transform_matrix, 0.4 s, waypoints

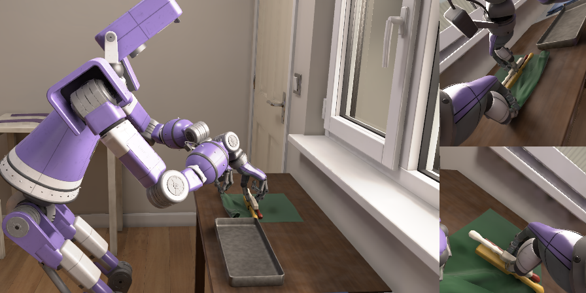R 562 3 39, 0 0 -100, 100 3 0, 14, tips 15 31 124, 24 60 125, 7 60 125, -10 44 55. L 462 111 32, 0 0 -100, -88 48 0, 0, tips 16 -46 122, 23 -54 125, 5 -52 124, -10 -43 56. Base. Camera 271 -1420 584, 12 96 -25, 99 -11 3
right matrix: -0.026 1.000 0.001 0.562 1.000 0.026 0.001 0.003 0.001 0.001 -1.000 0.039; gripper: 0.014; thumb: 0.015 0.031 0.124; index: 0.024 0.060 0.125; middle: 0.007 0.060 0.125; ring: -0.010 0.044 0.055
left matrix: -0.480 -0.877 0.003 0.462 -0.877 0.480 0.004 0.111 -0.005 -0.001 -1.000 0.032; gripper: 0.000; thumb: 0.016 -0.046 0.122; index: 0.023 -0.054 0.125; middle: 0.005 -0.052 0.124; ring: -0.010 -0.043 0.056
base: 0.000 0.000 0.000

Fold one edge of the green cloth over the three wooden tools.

right matrix: -0.026 1.000 0.001 0.562 1.000 0.026 0.001 0.003 0.001 0.001 -1.000 0.038; gripper: 0.022; thumb: 0.015 0.027 0.124; index: 0.024 0.066 0.125; middle: 0.007 0.067 0.125; ring: -0.010 0.043 0.057
left thumb: 0.017 -0.054 0.118; index: 0.022 -0.048 0.122; middle: 0.005 -0.048 0.122; ring: -0.010 -0.042 0.056
